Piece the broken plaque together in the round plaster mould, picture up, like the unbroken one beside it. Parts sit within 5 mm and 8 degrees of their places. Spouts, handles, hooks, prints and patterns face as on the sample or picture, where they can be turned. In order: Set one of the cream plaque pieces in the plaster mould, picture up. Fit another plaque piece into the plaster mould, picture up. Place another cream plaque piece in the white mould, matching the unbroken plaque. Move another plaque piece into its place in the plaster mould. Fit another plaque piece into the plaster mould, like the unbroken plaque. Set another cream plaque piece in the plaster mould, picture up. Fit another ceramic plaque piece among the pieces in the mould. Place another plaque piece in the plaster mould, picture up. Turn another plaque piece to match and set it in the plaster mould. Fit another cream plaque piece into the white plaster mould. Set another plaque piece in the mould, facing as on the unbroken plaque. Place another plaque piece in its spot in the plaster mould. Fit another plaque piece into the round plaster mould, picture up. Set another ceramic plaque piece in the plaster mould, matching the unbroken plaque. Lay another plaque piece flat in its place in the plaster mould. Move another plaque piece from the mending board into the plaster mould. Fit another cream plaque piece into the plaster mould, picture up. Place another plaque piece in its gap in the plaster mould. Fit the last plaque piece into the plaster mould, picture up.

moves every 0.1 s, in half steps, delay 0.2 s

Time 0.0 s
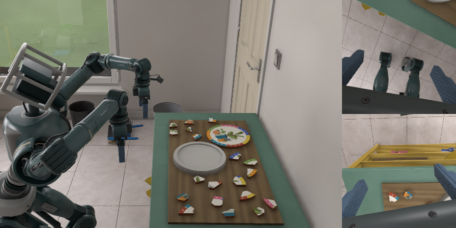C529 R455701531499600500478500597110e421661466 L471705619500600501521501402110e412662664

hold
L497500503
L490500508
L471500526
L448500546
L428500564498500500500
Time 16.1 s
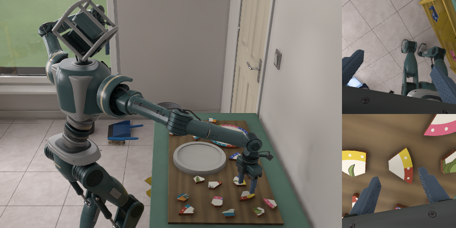C529 R581754548500600500544500410063e510675541 L406672734500600500571500429110e336646737

hold
hold
R500516500500500500495
R502532500500500500492
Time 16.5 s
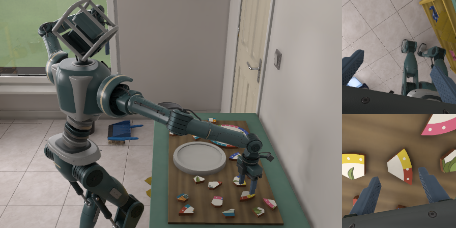C529 R581754548500600500542500409063e511674542 L406672734500600500571500429110e336646737

R502536500
R502532500500500500497
R500524498e507510511
R500514500e501510504
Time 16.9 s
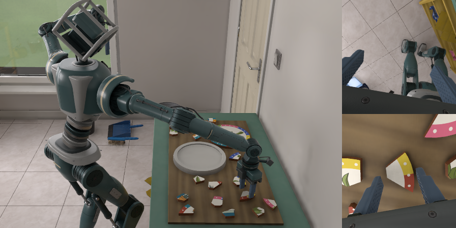C529 R582761548500600500542500409052e513674545 L406672734500600500571500429110e336646737

R500506500
hold
hold
R500500500500500500487
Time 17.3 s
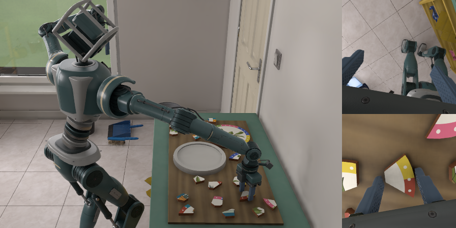C529 R582763548500600500542500409052e514676546 L406672734500600500571500429110e336647737

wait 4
R500500500500500500492
hold
hold
R500488500
R498474500
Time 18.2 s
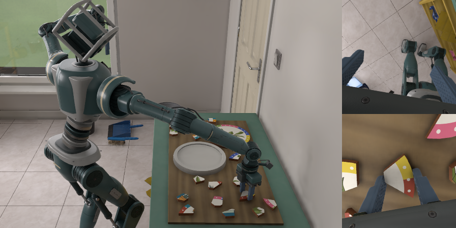C529 R582763548500600500542500409045e514676546 L406672734500600500571500429110e336647737

R496458507
R490448519500498500500
R472464546500492500500e472502467
R454486576500488500500e472502469
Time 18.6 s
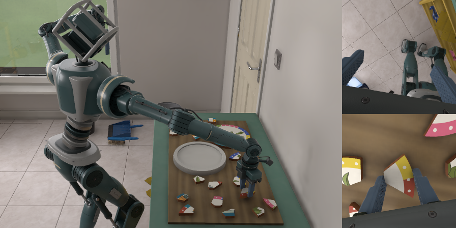C529 R581758548500600501542500409045e511675543 L406672734500600500571500429110e336647737

R441496602500484500500e479500478 Le498498499
R430498617500482500500
R425500620500482502500
R427500619502482501500
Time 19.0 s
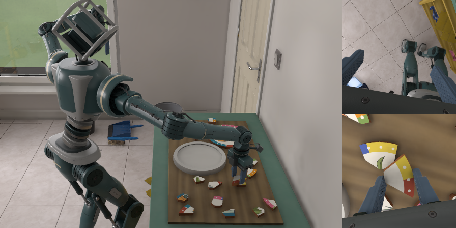C529 R572753564501600500550500413045e505676536 L406673734500600500571500429110e336646737

R433504610502484501500
R442506595500486502500
R460510565500490502500
R479512534
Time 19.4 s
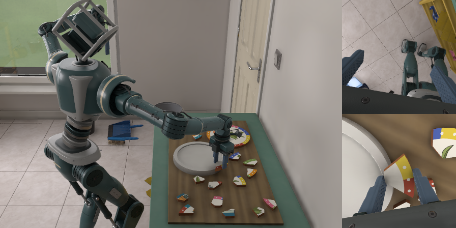C529 R557753589501600500561499420045e506675537 L406672734500600500571500429110e336646737

R493508512502498500500
R499504502
hold
hold
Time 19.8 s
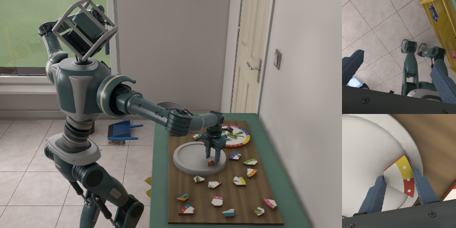C529 R551755598500600500564500423045e509675540 L406672734500600500571500429110e336646737

hold
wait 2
R501504498
R501508498
R500510498
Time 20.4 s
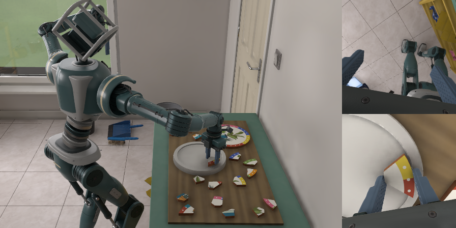C529 R551755598500600500564500424045e509675540 L406672734500600500571500429110e336646737

R500510500
R500510500
R500510500
R500510498
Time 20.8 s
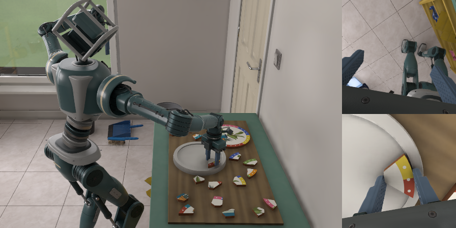C529 R551758598500600500564500424045e510675541 L406672734500600500571500429110e336646737

R500500500
R500500498
R500500498
hold
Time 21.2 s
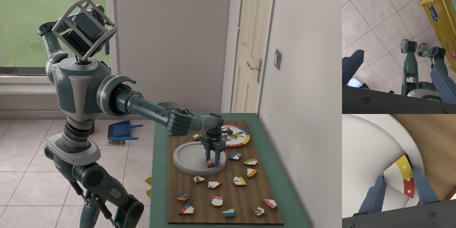C529 R551758598500600500564500424045e510675541 L406673734500600500571500429110e336646737

hold
hold
R500500498500500500510
R500500498500500500505
hold
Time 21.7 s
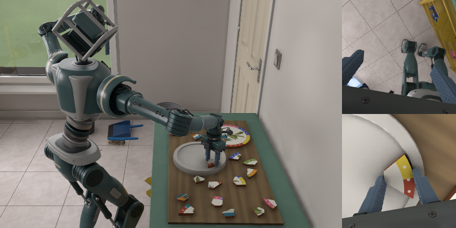C529 R551758598500600500564500423045e510675541 L406672734500600500571500429110e336646737

hold
hold
R500492500
R502480500500500500510
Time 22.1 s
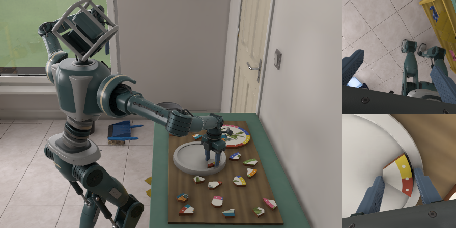C529 R551758598500600500564500423050e510675541 L406672734500600500571500429110e336646737

R504470493
R509466484501500498500
R521476458505502495500
R536492426506504492500
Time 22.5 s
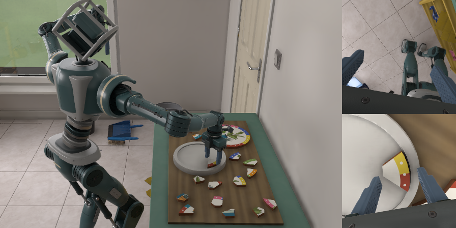C529 R551753596501600501564500424060e509675539 L406672734500600500571500429110e336646737

R547500403509506488500
R553502391511506485500
R557500384511506485500e453510466
R558500386511506485500e466516477
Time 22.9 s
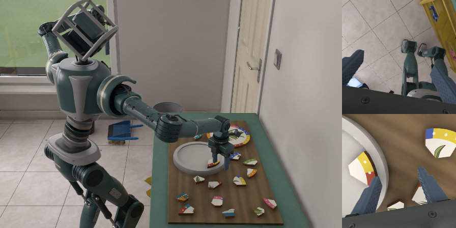C529 R560751579508599507562500421060e500676532 L406672734500600500571500429110e336646737

R556500387511506485500e474514484
R555500385510506483500e483510490
R556500387509506484500e496510499
R556500387509506484500e512510507
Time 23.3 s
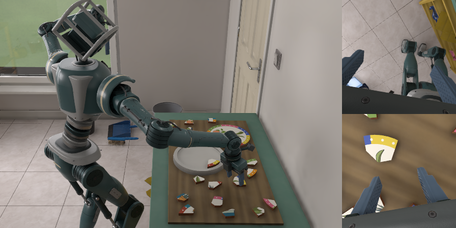C529 R573751554520597515558501419060e492678526 L406672734500600500571500429110e336646737

R552508396509506486500e529510518
R546516407507506488500e540508530
R535516437504504491500e538508530
R521516464503502493500e528504524
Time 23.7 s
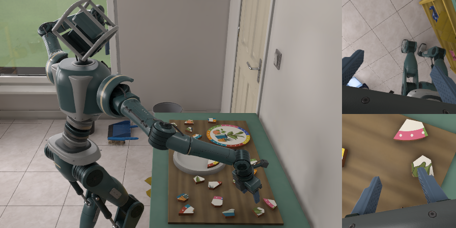C529 R584752530531593521554501416060e494680527 L406673734500600500571500429110e336646737

R509510484
hold
hold
hold
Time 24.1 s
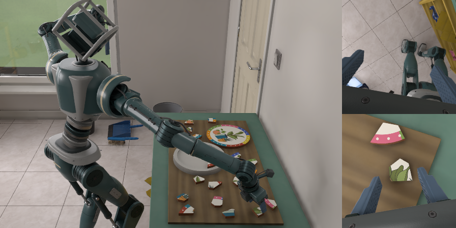C529 R588755522535591523553501415060e501681533 L406672734500600500571500429110e336646737

hold
R500510502500498500495e515482513
R500522502e531468526
R500528502498500500496
R501532504
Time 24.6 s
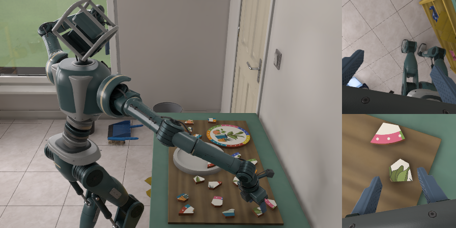C529 R588756523535591523553501415055e503680534 L406672734500600500571500429110e336646737

R502526500
R500518498
R500510500
hold
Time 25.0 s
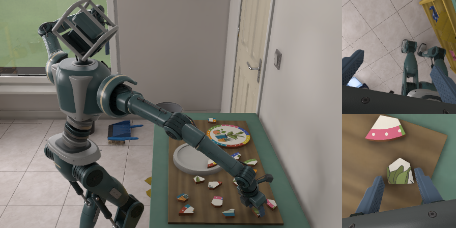C529 R588762523535591522553500415051e509678541 L406672734500600500571500429110e336646737

R500500502500500500497
hold
R500500500500500500485
hold
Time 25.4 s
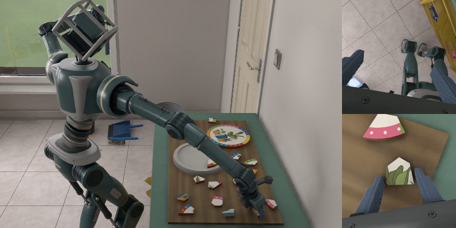C529 R589763523535591522553500415051e510678542 L406672734500600500571500429110e336646737

hold
hold
R500500500500500500493
hold
R500500500500500500504
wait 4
R500488500
R498476500
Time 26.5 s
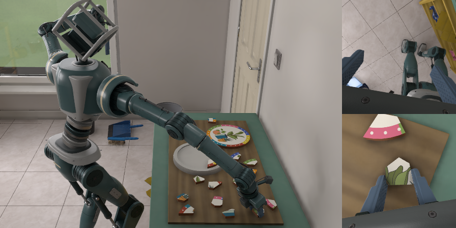C529 R589763523535591522553500415040e510678542 L406672734500600500571500429110e336646737

R497466505
R496460509502502500500e464490459
R494458512500504500500e463486463
R482470531498510500500e453480457
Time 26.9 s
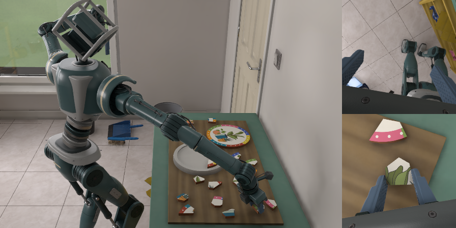C529 R588757524536591523553500415040e506677536 L406672734500600500571500429110e336646737

R470482556500516500500
R461490579500522498500
R453496597500528498500
R447498609502530500500
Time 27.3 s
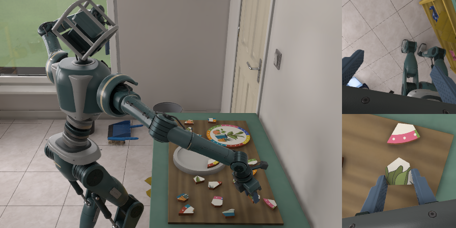C529 R583752532537591518544500410040e495673528 L406672734500600500571500429110e336645737

R445500609504530501500e489472496
R445500609502532501500e498488500
R445500609502532500500
R445500609502532500500
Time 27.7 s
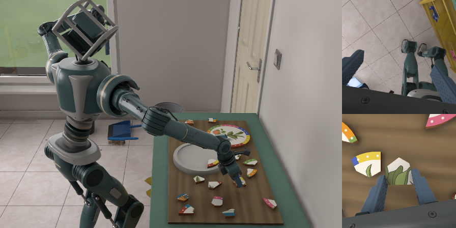C529 R572751555541591509523500403040e489664524 L406673734500600500571500429110e336646737

R442502612500534500500
R442500614500534500500
R444500613502534500500
R444502612502534500500
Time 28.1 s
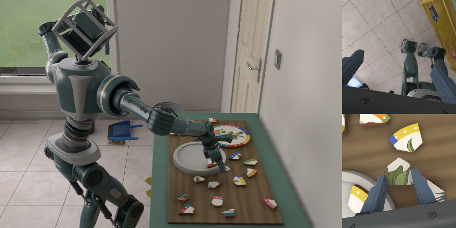C529 R559751580542591499499499400040e494666527 L406672734500600500571500429110e336646737

R449504600500530500500
R457508582500526500500
R471510554502516500500
R487510525500508500500
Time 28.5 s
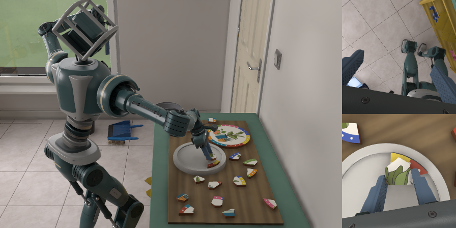C529 R547752603541591489476499403040e508674538 L406672734500600500571500429110e336646737

R496508507
hold
R500500500
hold
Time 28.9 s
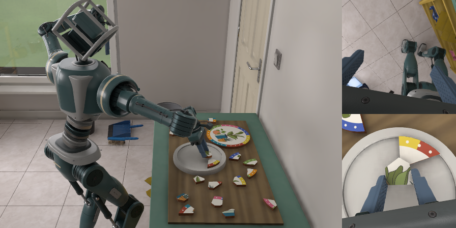C529 R544754608540591487470499405040e513678545 L406672734500600500571500429110e336646737

hold
R500504502500504500500
R501508504
R500510502500504500500
R500510500
R500510500
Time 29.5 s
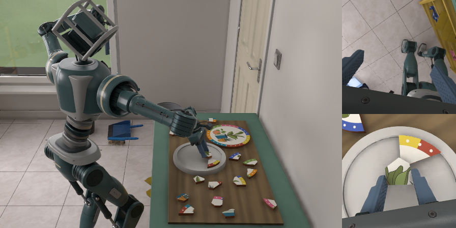C529 R544755609540591486468499405040e514679546 L406672734500600500571500429110e336646737

R500508500
R500508500
R500510500
R500510500
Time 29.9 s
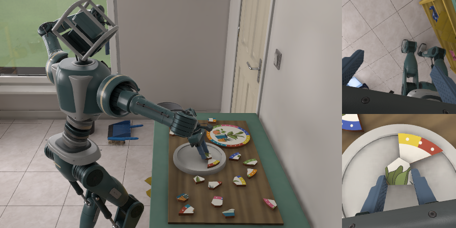C529 R544757609540591486467499405040e514679547 L406672734500600500571500429110e336646737

R498508500
hold
hold
hold
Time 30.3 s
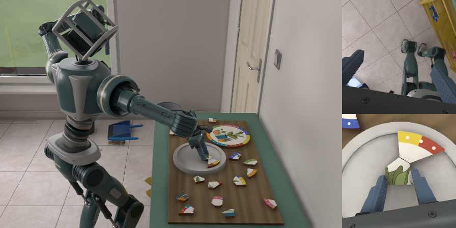C529 R544759609540591486467499405040e514680548 L406672734500600500571500429110e336646737

R500502500500500502510
R500502500500500502505
R502500500
hold
hold
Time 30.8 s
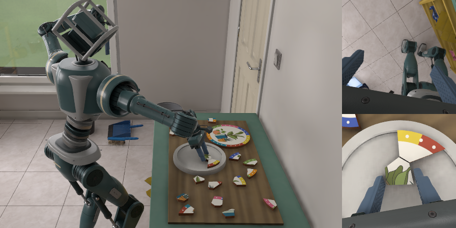C529 R544759609539591486467499405050e514680548 L406672734500600500571500429110e336646737

hold
hold
hold
R500496500
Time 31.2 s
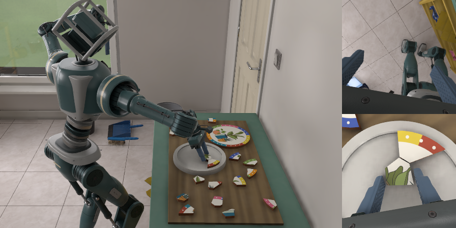C529 R544759609539591486467499405045e514680547 L406672734500600500571500429110e336646737

R500486500
R500476500500498500514
R504468501500494502500
R515468503501484504500
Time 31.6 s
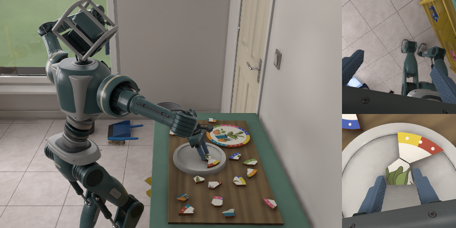C529 R544757609539591486468499405045e514680547 L406672734500600500571500429110e336646737

R532480505502466510500
R547494508502448518500
R557500507501436522500
R561500508499430523500
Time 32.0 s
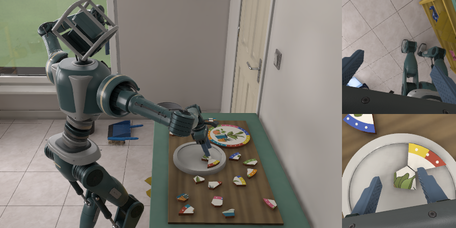C529 R549751610536593494487499401059e512677544 L406672734500600500571500429110e336646737

R564500510495428522500
R564500512490426521500
R564502510488426519500e538512557
R561504508488430517500e538512565
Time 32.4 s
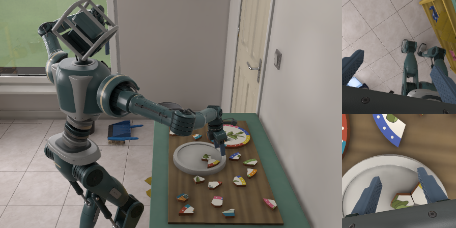C529 R563751612518598507538500408059e513677546 L406672734500600500571500429110e336646737

R557506507487436515500
R545514506486444511500
R530518503489464507500
R515516501494482501500
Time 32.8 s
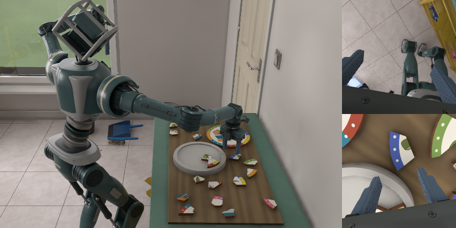C529 R576753614502600503578501438059e521681559 L406672734500600500571500429110e336646737

R506510499
hold
hold
R502514500500500500495
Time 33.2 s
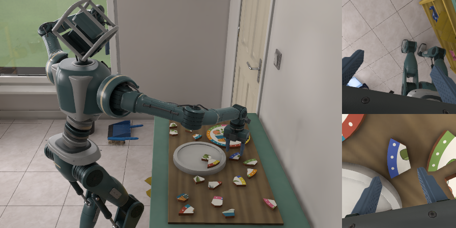C529 R579755614500600500586500448059e524683566 L406672734500600500571500429110e336646737

R502528501500500500492
R502532501
R502528500500500500497
R502522500
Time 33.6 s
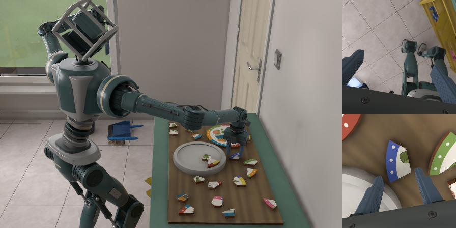C529 R579759615500600500586500448051e524684568 L406672734500600500571500429110e336646737

R500512500
R500506500
R500502500
hold
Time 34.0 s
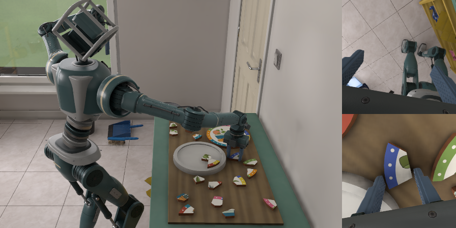C529 R579763614500600500586500448048e524686569 L406672734500600500571500429110e336646737

R500500500500500500487
hold
hold
hold
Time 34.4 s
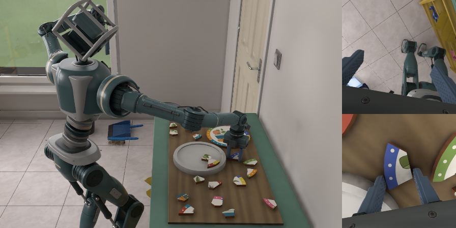C529 R579763614500600500586500448042e524686569 L406672734500600500571500429110e336646737

hold
R500500500500500500492
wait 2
R500488500
R500472500
R500454500
R500444502500502500500
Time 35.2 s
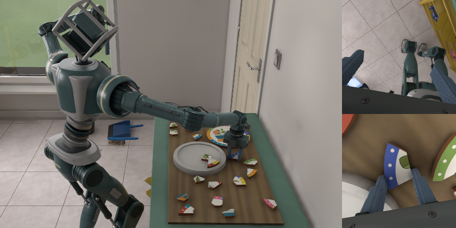C529 R579763614500600500586500448041e524685569 L406672734500600500571500429110e336646737

R497458503500508500500
R491482504500518500500
R479496509500542500500
R469498515500568500500
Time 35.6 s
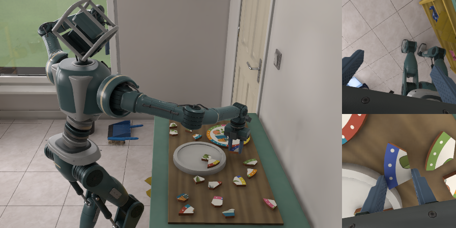C529 R579753615500600500584500446041e524682566 L406672734500600500571500429110e336646737

R459500520500584500500
R456500522502594500500
R454500523502600500500
R454500523500600500500
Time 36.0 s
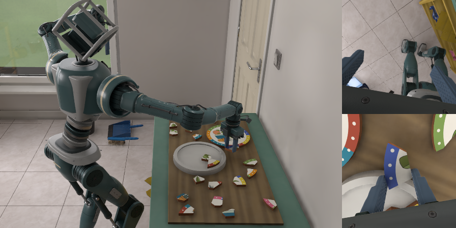C529 R573752618500600499552500414041e523682564 L406672734500600500571500429110e336646737

R454500525500600500500e499494496
R454500523500598500500e499492496
R458502522502592500500
R463506519500580500500
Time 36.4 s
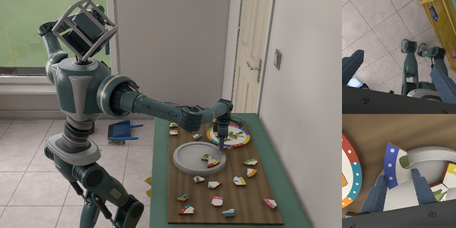C529 R564752622500600500488500401041e522681562 L406672734500600500571500429110e336646737

R476510512500552500500
R489512505500528500500
R496508501
R498502500
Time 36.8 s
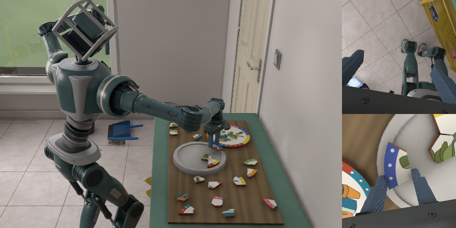C529 R555753627500600500429500429041e522682561 L406672734500600500571500429110e336646737

R500500500500500500500
hold
R500500500
R499504502
R499508504
R501508504
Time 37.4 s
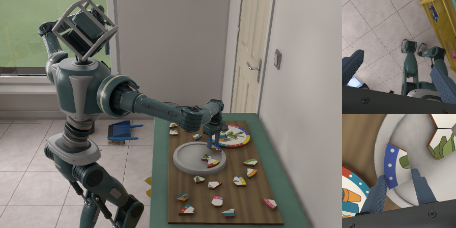C529 R554754627500600500426500433041e522682562 L406672734500600500571500429110e336646737

R500508502
R500510500
R500510500
R500510500
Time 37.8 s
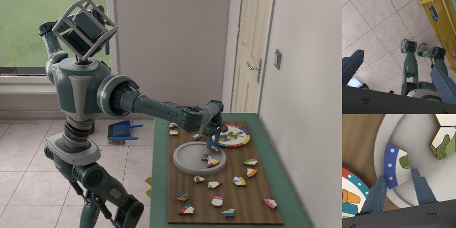C529 R554756628500600500426499433041e522683562 L406672734500600500571500429110e336646737

R500508500
R500504500
hold
hold
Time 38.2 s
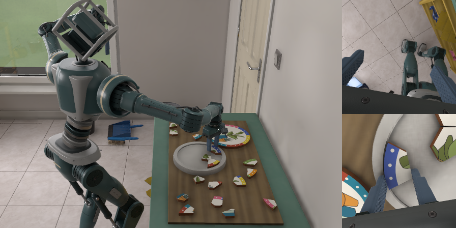C529 R554758628500600500426499433041e522683563 L406672734500600500571500429110e336646737

R500500500500502500510
R500500500500502500506
R500500500500500500500
hold
R500496500
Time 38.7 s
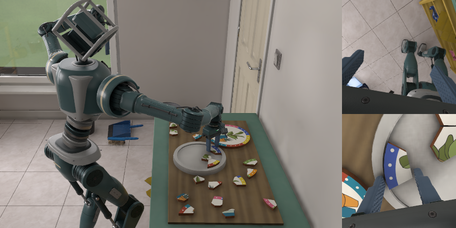C529 R554759628500600500425500434049e522683563 L406672734500600500571500429110e336646737

R500486500
R505474497500502500540
R513470493500504500540
R535474484500512500537
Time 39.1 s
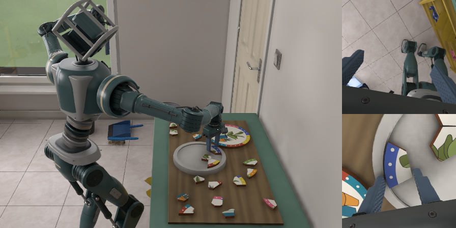C529 R554757628500600500425500434047e522683563 L406672734500600500571500429110e336646737

R570488465500524500500
R601498450500534500500
R619502440500542500500
R619502440500542498500
